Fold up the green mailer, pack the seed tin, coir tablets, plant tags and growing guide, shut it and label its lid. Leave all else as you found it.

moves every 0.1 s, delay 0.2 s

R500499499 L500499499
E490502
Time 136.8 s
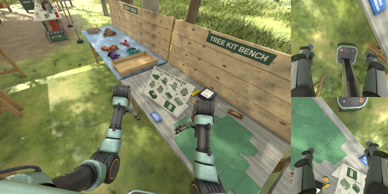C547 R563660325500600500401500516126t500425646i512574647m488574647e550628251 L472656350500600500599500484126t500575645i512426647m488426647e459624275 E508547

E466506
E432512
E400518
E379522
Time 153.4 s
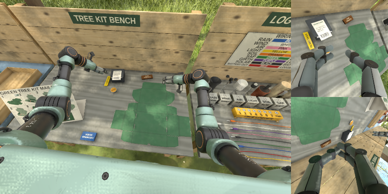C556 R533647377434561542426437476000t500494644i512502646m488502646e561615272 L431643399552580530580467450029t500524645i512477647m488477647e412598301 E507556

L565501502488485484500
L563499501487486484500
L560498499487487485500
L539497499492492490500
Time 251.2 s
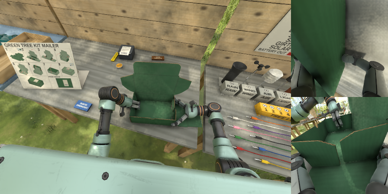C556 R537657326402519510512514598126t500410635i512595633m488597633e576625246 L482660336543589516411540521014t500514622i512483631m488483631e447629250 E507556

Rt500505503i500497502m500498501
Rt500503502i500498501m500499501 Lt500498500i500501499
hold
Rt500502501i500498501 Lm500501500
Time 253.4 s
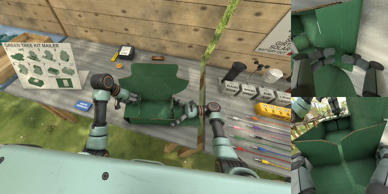C556 R537657327402519509512514598126t500411636i512593634m488595634e576625246 L478643335542590509410540516014t500513620i512483629m488482630e445628260 E507556

Rm500501500 L502513497499500501500t500505506
Rt500501500i500499501 Lt500505506
Rt500501500 L503511498t500505506i500499501
Rt500500499 Lt500505507
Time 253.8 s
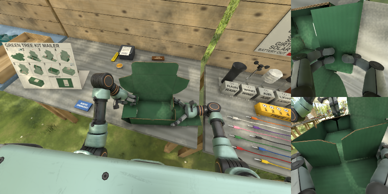C556 R537657327402519509512514598126t500408635i512595633m488597632e576625247 L476645335538592506408537515016t500514622i512481629m488481630e445628262 E507556

Rt500501501i500497502m500498501 Li500498502
Rt500505503i500495503m500496502
Rt500508505i500493504m500494503 Lt500504506i500497503
Rm500496503 Li500496503
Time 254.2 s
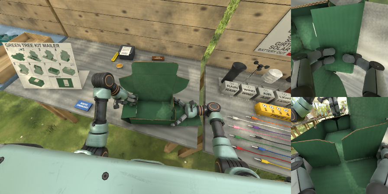C556 R537657327402519510513513598126t500408634i512595633m488597633e576625247 L476646335537593506408536514017t500516624i512482629m488481630e446628262 E507556

Rt500504503i500495503m500497502 L505513498i500496504
Rt500501501i500497502m500498501 L505516498i500495504
Ri500498502m500499501 L505517498
Rt500499500 L505518498499500498500t500505506
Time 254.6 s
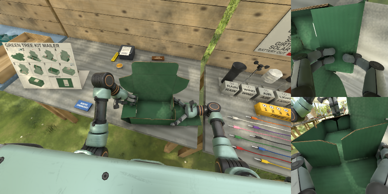C556 R537657327402519510512514598126t500410636i512594634m488595633e576625247 L476646335537593506408535515017t500516624i512482629m488481630e446628262 E507556

Ri500498502m500499501 Li500494505
Rm500499501 Li500494506
Rt500501500i500498501
Li500493507m500499501
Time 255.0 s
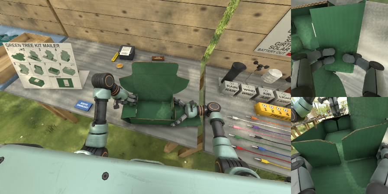C556 R537657327402519510512514598126t500407634i512596633m488596633e576625248 L476646336537593507408536515017t500516624i512482628m488481630e446628262 E507556

Rm500499500 Lt500504506
Rt500502501i500497502m500499501 Li500492508
Rt500503502m500498501
R499500501499499501500t500501501i500499501m500499501
R498499502499498501500t500499500i500501500m500501500 Li500491509
R497499502500497500500t500499499
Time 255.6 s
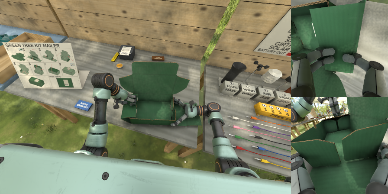C556 R537657327402519510513514598126t500408634i512596633m488596632e576625247 L476646336537593507408536515017t500515624i512482628m488481630e446628262 E507556

R497499502500497500500 L505517498i500490509
R497500502500497500500 L504511498
R497500501500497500500i500499500m500501499 L502502498499500498500t500508506i500486509m500496500
R498499501t500503502i500498502m500499501 L495490499502500492500t500519506i500475507m500488500
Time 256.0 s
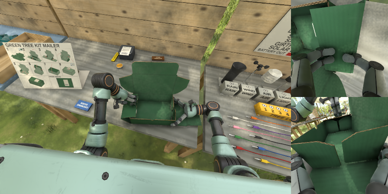C556 R536656327402519507509514599126t500406633i512599631m488599631e576625249 L476646336537593506408536515017t500515624i512482629m488480630e445628262 E507556

Rt500507505i500496503m500496503 L487479499507499486500t500524507i500471506m500487502
Rt500510507i500493505m500494505 L480478497510501481500t500518503i500488499m500491501
L478483494510502478500t500504500i500504496
Rt500505503m500496503 L478493493509504476500t500497499i500510496
